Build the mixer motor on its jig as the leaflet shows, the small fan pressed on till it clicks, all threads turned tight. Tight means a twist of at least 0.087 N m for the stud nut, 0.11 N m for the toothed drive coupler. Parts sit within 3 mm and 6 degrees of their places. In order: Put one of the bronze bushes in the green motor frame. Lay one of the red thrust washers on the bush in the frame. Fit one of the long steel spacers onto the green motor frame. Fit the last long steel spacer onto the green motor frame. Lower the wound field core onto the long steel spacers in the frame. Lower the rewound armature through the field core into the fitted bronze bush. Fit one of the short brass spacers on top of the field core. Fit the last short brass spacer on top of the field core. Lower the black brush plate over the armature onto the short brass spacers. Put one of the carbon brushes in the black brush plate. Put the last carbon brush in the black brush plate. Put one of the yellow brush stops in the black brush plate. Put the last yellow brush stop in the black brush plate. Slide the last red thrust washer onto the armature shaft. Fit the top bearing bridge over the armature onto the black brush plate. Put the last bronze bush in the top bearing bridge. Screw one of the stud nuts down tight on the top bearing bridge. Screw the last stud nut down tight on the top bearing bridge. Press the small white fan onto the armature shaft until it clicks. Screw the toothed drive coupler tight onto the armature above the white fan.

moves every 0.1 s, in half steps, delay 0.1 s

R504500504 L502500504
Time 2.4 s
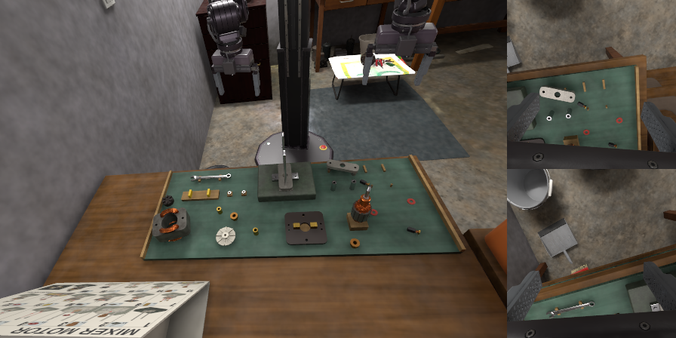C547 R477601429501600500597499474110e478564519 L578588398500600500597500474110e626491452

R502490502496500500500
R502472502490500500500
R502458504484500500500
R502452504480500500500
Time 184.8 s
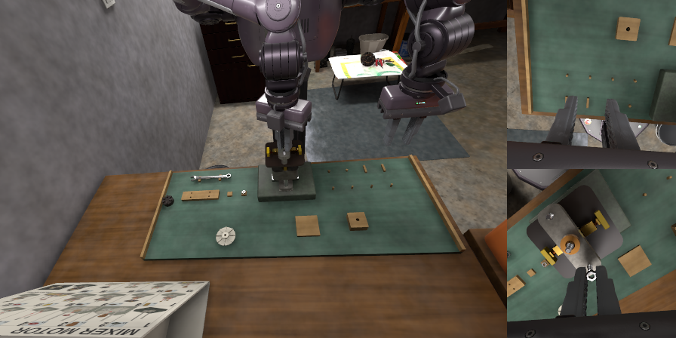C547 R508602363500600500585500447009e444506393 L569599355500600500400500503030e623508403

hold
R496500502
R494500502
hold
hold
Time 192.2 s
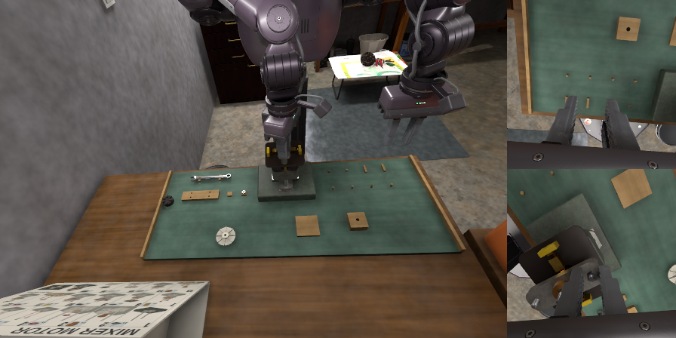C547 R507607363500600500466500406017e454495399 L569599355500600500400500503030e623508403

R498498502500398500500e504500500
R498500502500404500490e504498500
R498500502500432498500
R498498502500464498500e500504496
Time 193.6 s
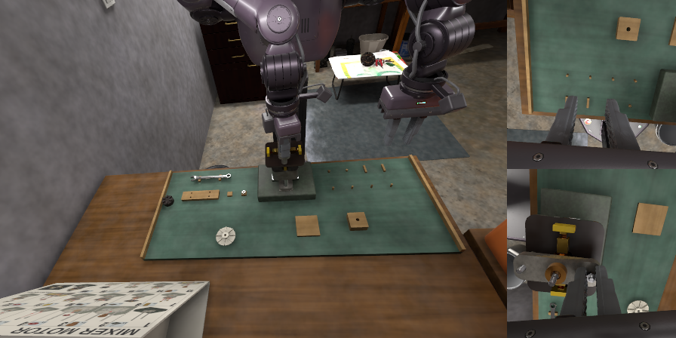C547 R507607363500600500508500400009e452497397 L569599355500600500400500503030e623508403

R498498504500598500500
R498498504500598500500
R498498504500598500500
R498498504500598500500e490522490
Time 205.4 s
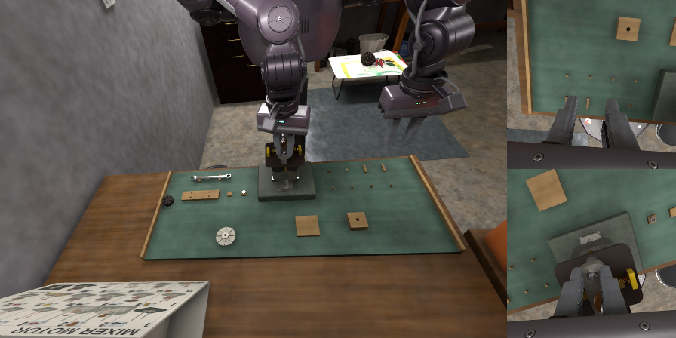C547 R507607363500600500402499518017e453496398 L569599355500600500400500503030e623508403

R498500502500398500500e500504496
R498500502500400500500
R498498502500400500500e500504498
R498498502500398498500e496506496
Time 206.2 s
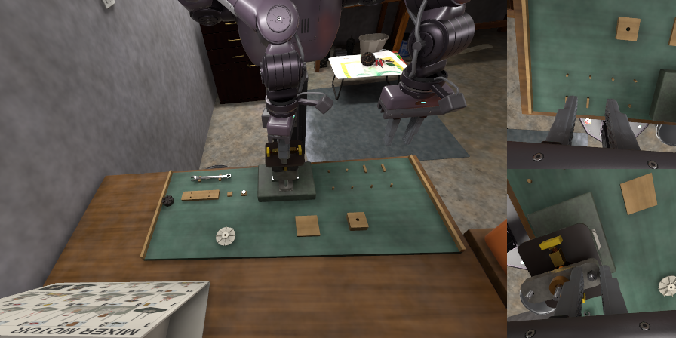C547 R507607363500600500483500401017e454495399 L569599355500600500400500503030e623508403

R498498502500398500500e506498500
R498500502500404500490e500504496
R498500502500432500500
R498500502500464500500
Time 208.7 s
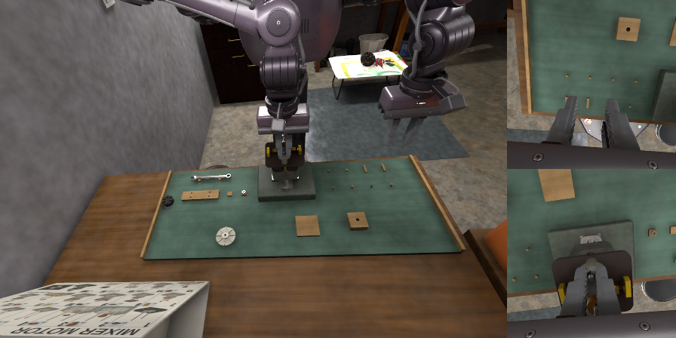C547 R507607363500600500402500517009e443511391 L569599355500600500400500503030e623508403

R500498504500602500500e502502498
R500498504500602500500e502498500
R500498504500602500500e504498500
R500498504500602500500e502502498
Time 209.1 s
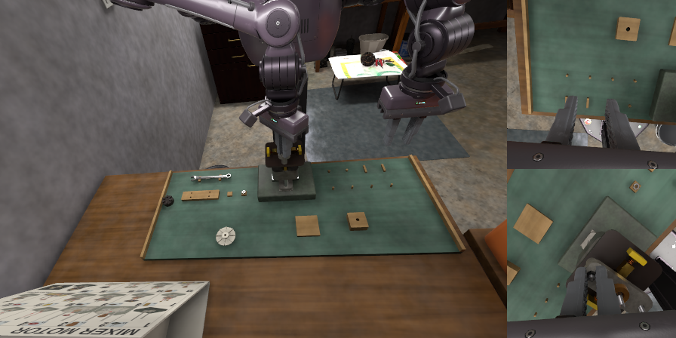C547 R507607363500600500444500583009e443513391 L569599355500600500400500503030e623508403

R500498504500602500500e502508496
R500498504500602500500e504498500
R500498504500602500500
R500498504500602500500e502500500
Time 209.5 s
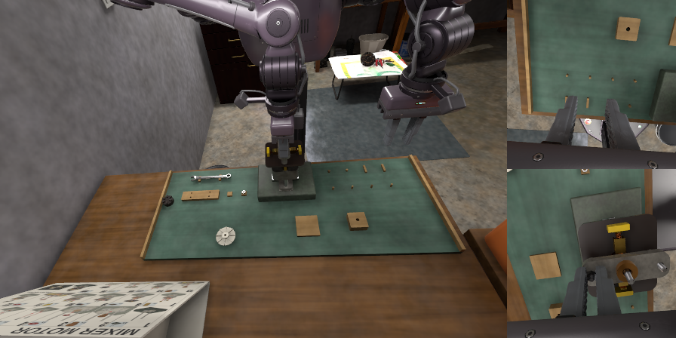C547 R507607363499600500529500596009e442513390 L569599355500600500400500503030e623508403

R500498502500602498500e502500500
R500498502500602500500
R500498502500602500500e502502498
R500498502498596500508
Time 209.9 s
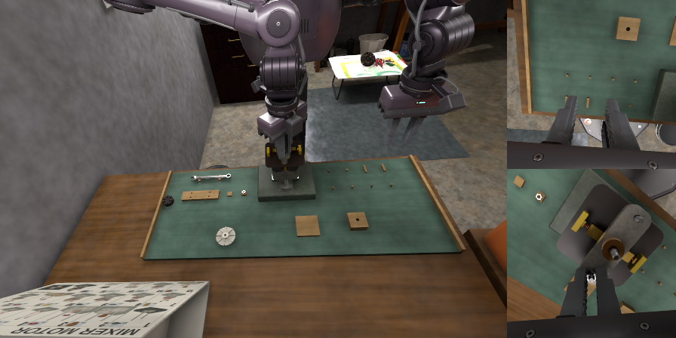C547 R507607363500600500583500555009e442514390 L569599355500600500400500503030e623508403

R500498502498568500500
R500498502500536498500e500506498
R500498502500514498500
hold
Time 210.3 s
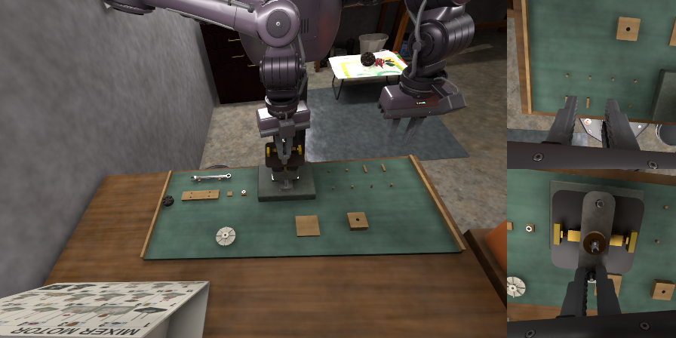C547 R507607363500600500599500515016e442515390 L569599355500600500400500503030e623508403

R498498502500500500500
hold
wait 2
R498500504500456500500
R498500502500412500500
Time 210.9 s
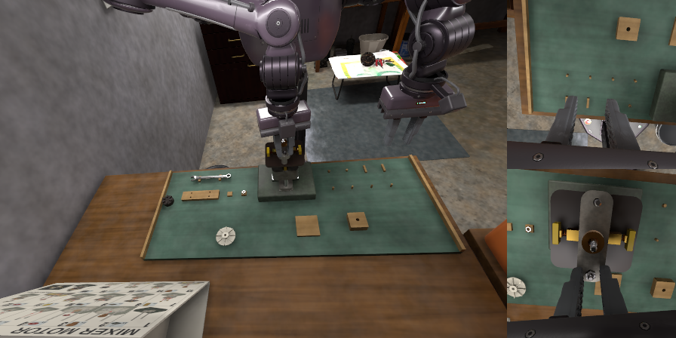C547 R507607363500600500599500514017e442514390 L569599355500600500400500503030e623508403

R498498502500400500500e512478506
R498498502500398500500
R498498502500398500500e512476508
R498500502500398500500
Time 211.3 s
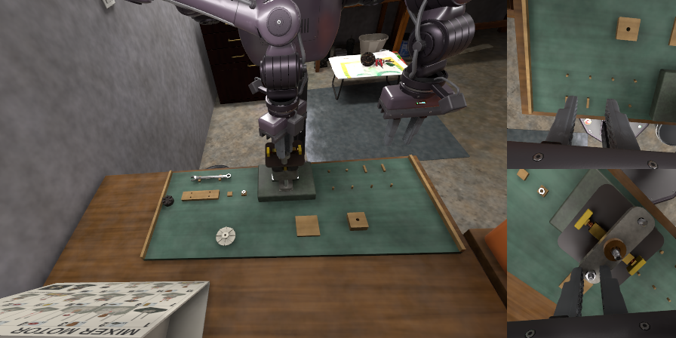C547 R507607363500600500564500577017e444510391 L569599355500600500400500503030e623508403

R498500504500398500500e514476510
R498498504500398500500
R498498502500398500500
R498498502500398498500e516476510
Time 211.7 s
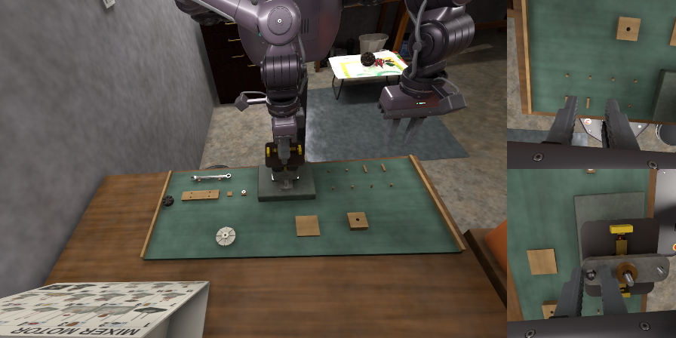C547 R507607363500600500481500598017e447503394 L569599355500600500400500503030e623508403

R498498502500398498500
R498498502500398500500
R496500502500398500500e522476514
R498498502500398500500
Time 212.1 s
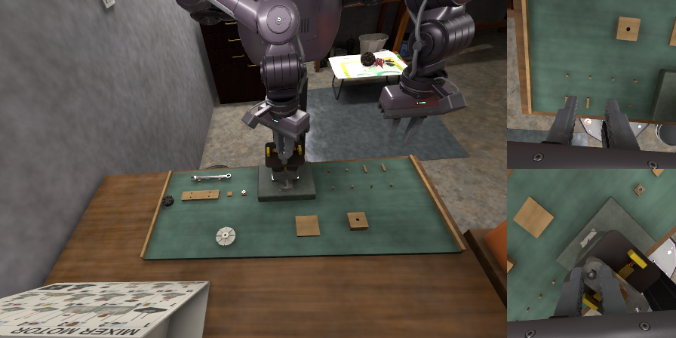C547 R507607363500600500416500555017e451497397 L569599355500600500400500503030e623508403

R498498502500398500500
R498498502500398498500e508494504
R498498502500398498500e498504498
R498498502500400500500e502502498
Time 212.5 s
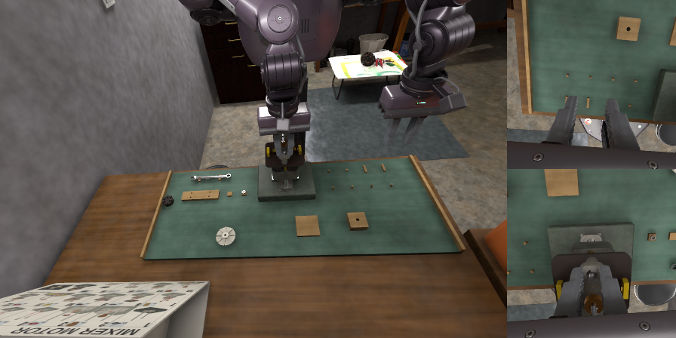C547 R507607363500600500402500479017e453495399 L569599355500600500400500503030e623508403

R498500502500398500500e502504496
R498498502500398500500e502502498
R498498502500398498500e500502498
R498498502500398498500e500504496
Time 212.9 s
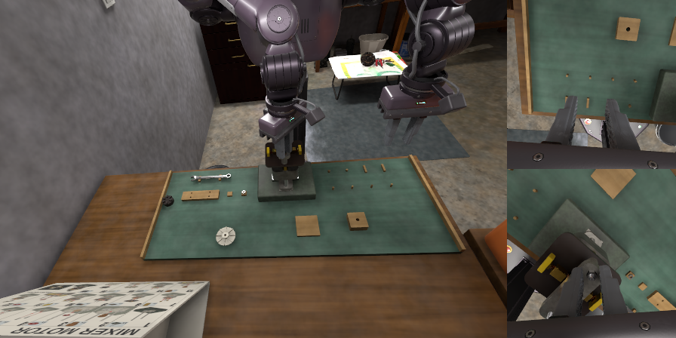C547 R507607363500600500446500416017e454495399 L569599355500600500400500503030e623508403

R498500502500398500500e504502498
R498500502500398500500e506500500
R498498502500398500500e506498500
R498498502500404500490e500504496
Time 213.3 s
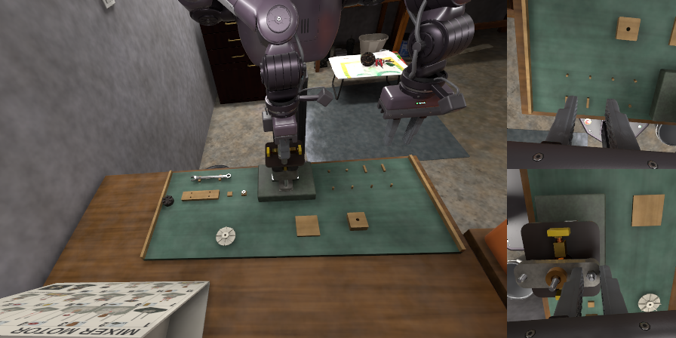C547 R507607363500600500522500402017e454494399 L569599355500600500400500503030e623508403

R498500504500432500500
R498500502500464500500
R498498502500486500500
hold
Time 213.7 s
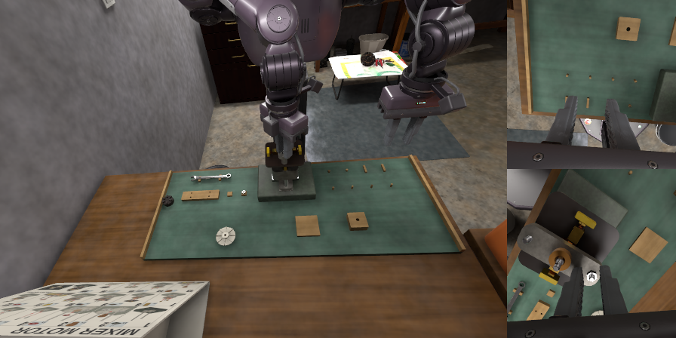C547 R507607363500600500561500421010e455494399 L569599355500600500400500503030e623508403

hold
hold
R498498502500500500497
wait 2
R498498502500544500500
R498498502498588500500
R498498502498602500500
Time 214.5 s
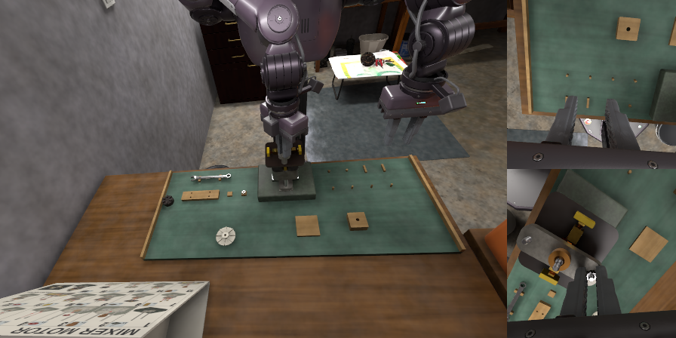C547 R507607363499600500542500409009e452496398 L569599355500600500400500503030e623508403

R498498502500602498500
R498498504500602498500
R498498504500602500500
R498498504500604500500
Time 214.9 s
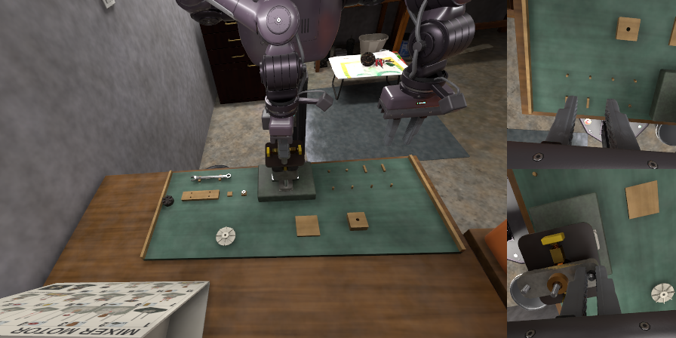C547 R507607363500600500474500403009e448501395 L569599355500600500400500503030e623508403

R498498504500604500500e490524488
R498498504500602500500
R498498504500602500500
R500498504500602500500
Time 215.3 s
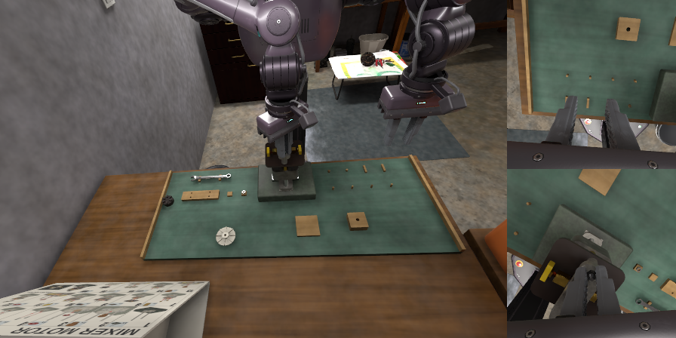C547 R507608363500600500408500461009e444508392 L569599355500600500400500503030e623508403

R500498504500602500500
R500498504500602500500e496520492
R500498504500602500500
R500498504500602500500e502504498
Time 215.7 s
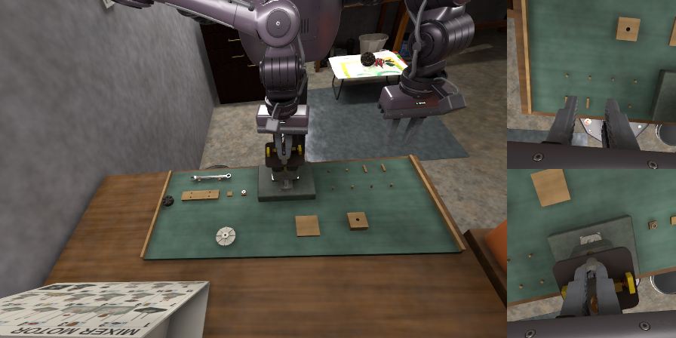C547 R507608363500600500404500529009e443512391 L569599355500600500400500503030e623508403

R500498504500602500500
R500498504500602500500e504500500
R500498504500604500500e504496500
R500498504500604500500e502504498
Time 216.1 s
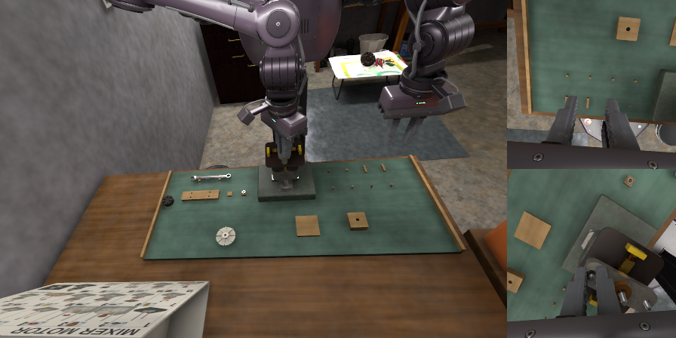C547 R507608363500600500462500593009e443513391 L569599355500600500400500503030e623508403

R500498504500602500500e502500500
R500498504500602500500
R500498504500604500500e502500498
R500498504500604500500e502496500
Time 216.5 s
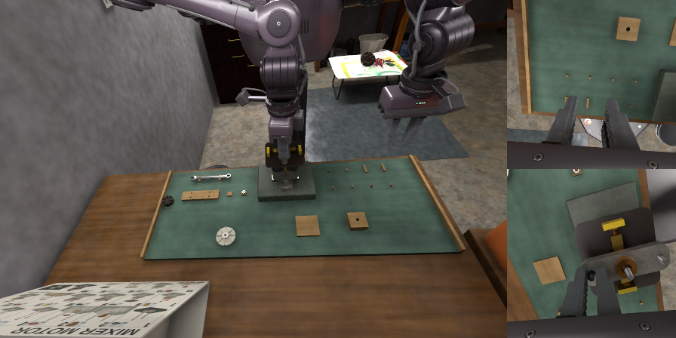C547 R507608363500600500531500595009e442514390 L569599355500600500400500503030e623508403

R500498504500596500500
R500498504500560498500
R498498504500520498504
R498498504500504500500
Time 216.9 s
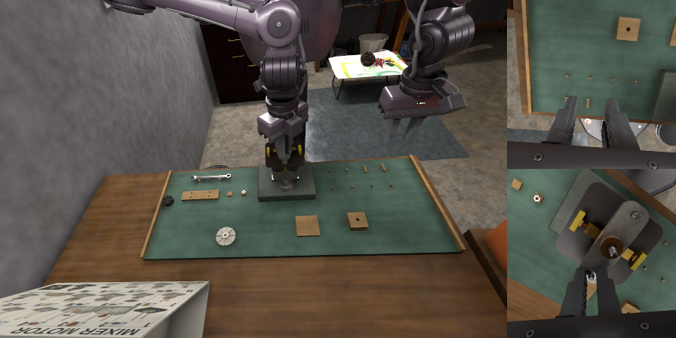C547 R507608363500600500582500557010e442515390 L569599355500600500400500503030e623508403

hold
hold
hold
hold
R498498504500500500510
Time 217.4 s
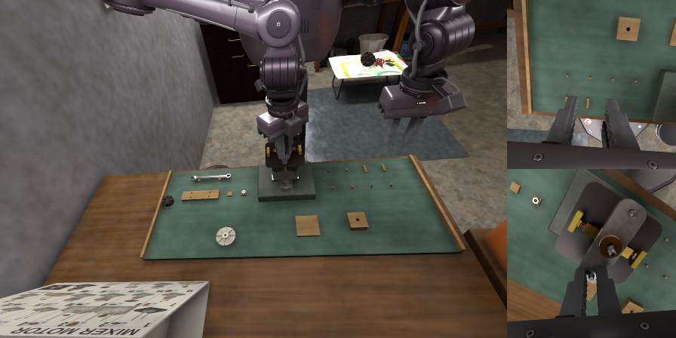C547 R507608363500600500583500556010e442515390 L569599355500600500400500503030e623508403

R498498504500500500508
hold
R498498502
R498486502e504486504
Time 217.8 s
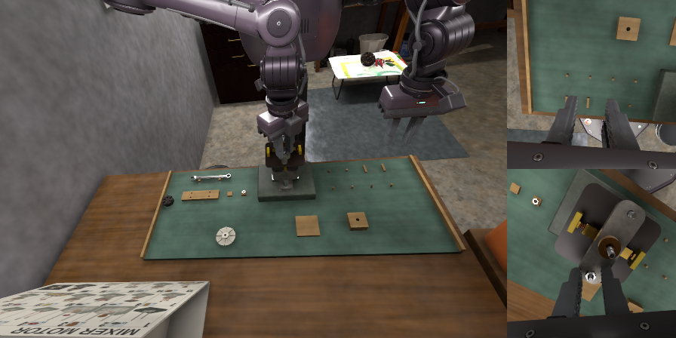C547 R507607363500600500583500556020e442515390 L569599355500600500400500503030e623508403

R498464502e504464514
R492454502500490500500e498458520
R478458504500474500500e486468520
R464482504500456500500e474480518
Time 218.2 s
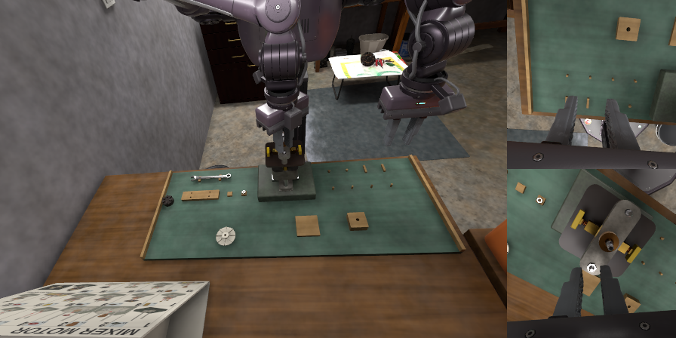C547 R506600363500600500579500561018e441507394 L569599355500600500400500503030e623508403

R450516505500442500500
R446534505502434500506
R444540507502432500500
R444542507500432500500e470504510
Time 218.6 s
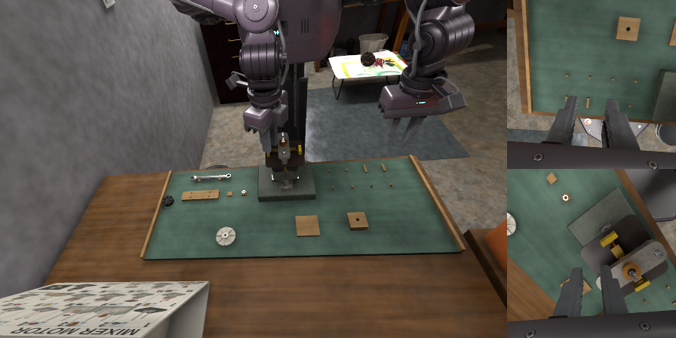C547 R497603364500600500550500587018e435506396 L569599355500600500400500503030e623508403

R446542507500432500500e472504510
R446548505498430500500e474510508
R446558507500430500500e470528502
R450570505500436500500e464558492
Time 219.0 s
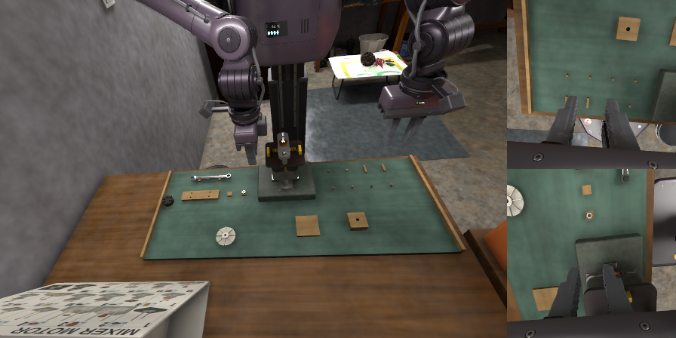C547 R485613365500600500499500600024e428508399 L569599355500600500400500503030e623508403

R456582505500446500500e466570488
R466584504500460500500e476570488
R480580502498474500500e492562486
R490568502498486500500e502548486
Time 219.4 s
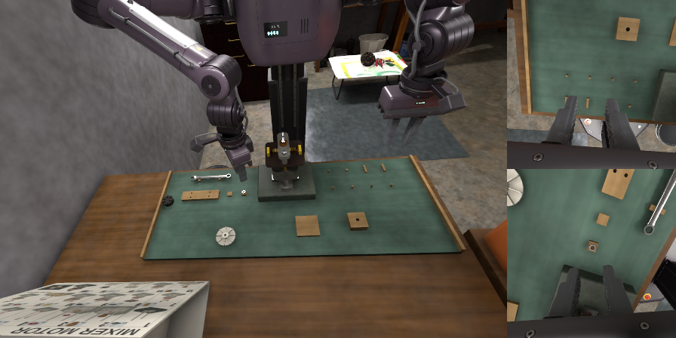C547 R475633366500600501456499590024e421525397 L569599355500600500400500503030e623508403

R498550504e500544490
R500530504e494538496
hold
R498500500500500500500
